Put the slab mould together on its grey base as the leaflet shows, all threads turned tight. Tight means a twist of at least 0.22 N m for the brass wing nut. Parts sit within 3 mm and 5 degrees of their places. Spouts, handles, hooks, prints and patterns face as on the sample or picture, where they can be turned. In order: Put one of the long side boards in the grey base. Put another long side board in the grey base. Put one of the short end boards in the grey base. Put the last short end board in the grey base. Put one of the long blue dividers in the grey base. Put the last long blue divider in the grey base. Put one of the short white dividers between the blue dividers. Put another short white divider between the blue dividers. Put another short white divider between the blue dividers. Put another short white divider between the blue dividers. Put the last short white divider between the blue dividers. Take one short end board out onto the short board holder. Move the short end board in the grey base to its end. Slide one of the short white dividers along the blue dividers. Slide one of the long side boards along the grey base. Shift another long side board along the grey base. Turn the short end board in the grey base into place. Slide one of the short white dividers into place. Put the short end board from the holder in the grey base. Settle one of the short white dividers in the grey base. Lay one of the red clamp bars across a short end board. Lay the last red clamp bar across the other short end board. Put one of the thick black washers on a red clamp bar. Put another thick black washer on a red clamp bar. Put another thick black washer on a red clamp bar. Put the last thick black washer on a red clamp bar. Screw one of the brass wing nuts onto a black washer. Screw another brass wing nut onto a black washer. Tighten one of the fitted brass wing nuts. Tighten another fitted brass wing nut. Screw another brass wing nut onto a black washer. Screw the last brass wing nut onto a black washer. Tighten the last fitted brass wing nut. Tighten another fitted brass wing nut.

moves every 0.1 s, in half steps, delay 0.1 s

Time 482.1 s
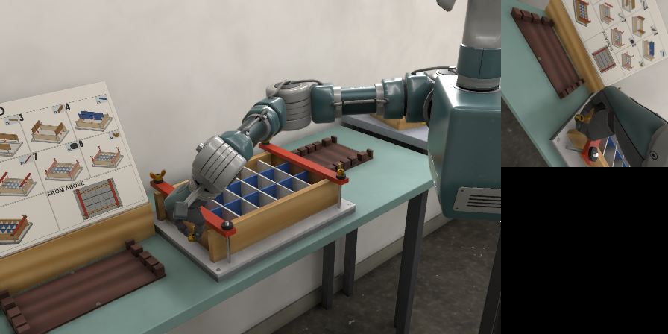C526 R466639469513597522415500552004t516534624i516560626m507544567r490542559l479540554e519593519

R557466526500488500500e512436551
R561484527500486500500e518424549
R555496522501488497500t500507498i501492498e517444541
R542506514501490497500t500508498i501491498r500500499l500500499
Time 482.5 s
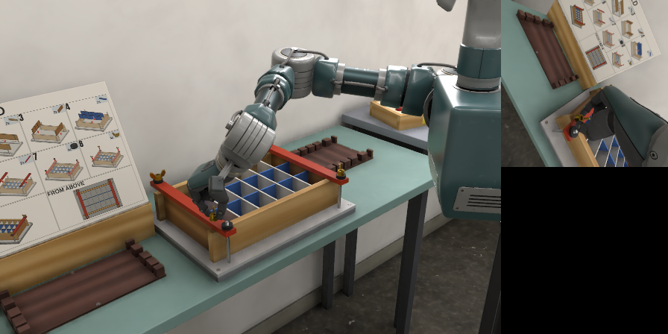C526 R478633475510597523410499543004t516534624i516560626m507544567r490542559l479540554e522578530

R525506507t500509497i501490497m500500499
R513506502499496498500t500506498i501493498
R506502498t500505499i501494498
R501502497500500500500m500500501r500500501l500500501
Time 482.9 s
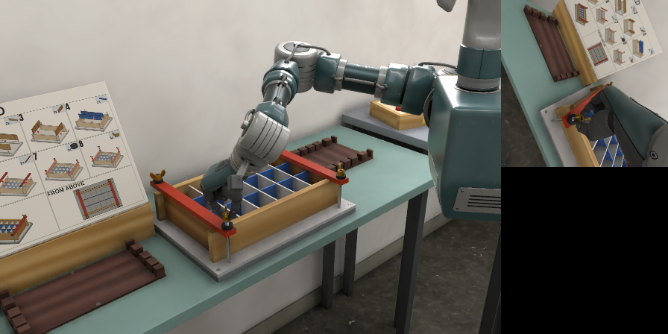C526 R483634477510597523408500539004t516534624i515560626m507544566r490542559l478540553e523576535

R501500496t500506499
Rm500500502
hold
hold
R502500499
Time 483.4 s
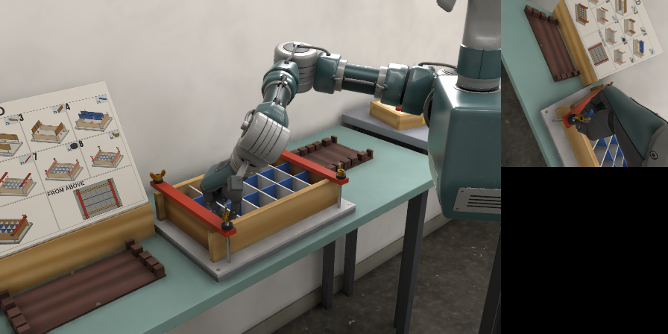C526 R483635476510597523408500540004t515534625i516560626m507544568r490542560l478540554e523576534

R501502497
R501506497
R501508497501502502500
R501508497
R501510497
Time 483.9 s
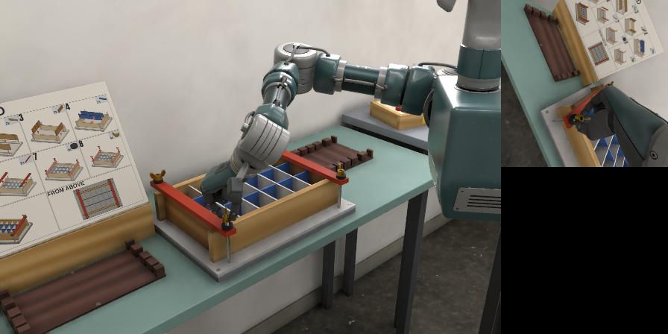C526 R483636476510597523408500540004t515534625i516560626m507544568r490542560l478540554e523577534

R501508497
R500506500
R502498499i501493498r500500501l501500501
R502498499
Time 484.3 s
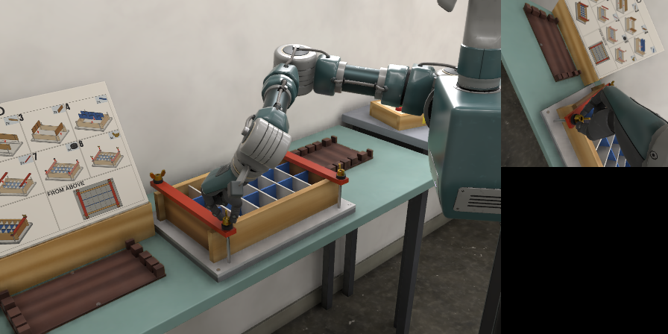C526 R483637476510597523409499541004t515533625i516559626m507544568r490542560l478540554e523577534

hold
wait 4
R499498498
R499496498
R501494497i501495499
